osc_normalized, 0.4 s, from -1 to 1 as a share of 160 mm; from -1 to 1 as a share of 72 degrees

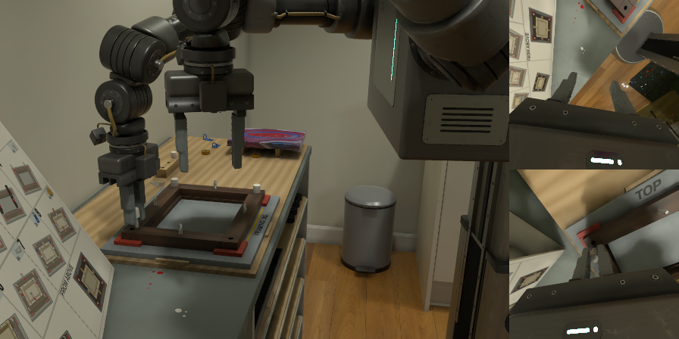R 560 52 72, -3 1 -100, -39 -92 0, 14. L 399 235 236, 0 0 -100, -96 -28 0, 62. Base. Camera 300 968 472, 5 -95 -32, -100 -5 1

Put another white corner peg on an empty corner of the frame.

[0.001, 0.001, -0.029, 0.000, 0.000, 0.000, 0.52, 0.000, 0.000, 0.000, 0.000, 0.000, 0.000, -0.12, 0.000, 0.000, 0.000]
